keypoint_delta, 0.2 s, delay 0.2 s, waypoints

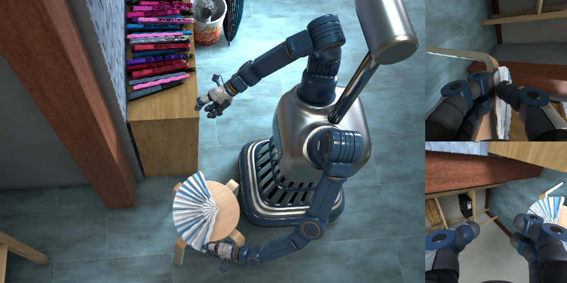R 33 1469 765, -70 64 -32, 63 76 14, 42, tips 0 -33 116, 15 32 117, -15 31 117. L 57 1951 340, -91 34 22, -33 -94 7, 0, tips 0 11 114, 15 -11 116, -15 -10 116. Camera 2392, 4 92 40, 100 -4 0

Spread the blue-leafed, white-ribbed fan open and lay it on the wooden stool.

R500500500500498499499499499t500500500i500500499m500500500 L500502498500500500500500500t500502500i500499500m500498500
